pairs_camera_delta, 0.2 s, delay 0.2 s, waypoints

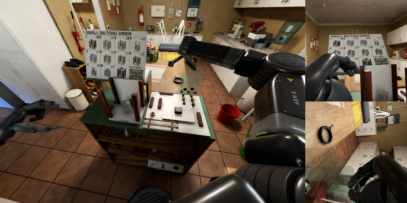R 262 -211 644, 65 50 57, -7 -71 70, 0, tips 15 39 124, 24 53 126, 6 53 125, -10 43 56, -22 42 51. L -385 58 399, 70 3 72, 7 99 -10, 69, tips 15 -5 125, 23 -89 126, 7 -89 126, -10 -40 66, -21 -39 60. Base. Head -20 42. Camera 576, 0 -74 -67

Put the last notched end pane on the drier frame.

R: position x=-90 y=-16 z=-60 rotation rx=-3.4 ry=-16.0 rz=-15.4 thumb thumb_x=+2 thumb_y=+15 thumb_z=-6 index index_x=-2 index_y=-8 index_z=-3 middle middle_x=+0 middle_y=-5 middle_z=-3 ring ring_x=+0 ring_y=+0 ring_z=+0 little little_x=+0 little_y=+0 little_z=+0 | L: position x=+0 y=+0 z=+0 grip=+1 thumb thumb_x=+0 thumb_y=+0 thumb_z=+0 index index_x=+1 index_y=+0 index_z=+0 middle middle_x=+0 middle_y=+0 middle_z=+0 ring ring_x=+0 ring_y=+0 ring_z=+0 little little_x=+0 little_y=+0 little_z=+0 | base forward=+0 left=+0 turn_left=+0.0 | head pan=+0.1 tilt=-0.1
